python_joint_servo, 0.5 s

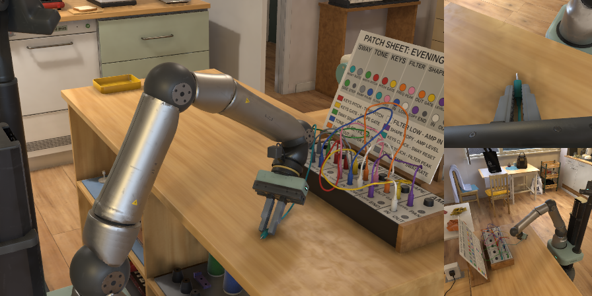R joints -9 22 -5 102 -19 97 -25, 402 -45 16, -59 -39 -70, -55 83 0, 11. Torso joints 270. Base. Camera -234 -982 677, 45 80 -39, 87 -49 0
arm.servo_j([-0.153, 0.379, -0.086, 1.777, -0.333, 1.695, -0.441])
arm.gripper.move(0.011)
torso.move(0.270)
base.move(0.000, 0.000, 0.000)

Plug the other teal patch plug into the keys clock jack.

arm.servo_j([-0.151, 0.344, -0.088, 1.745, -0.333, 1.747, -0.457])
arm.gripper.move(0.000)
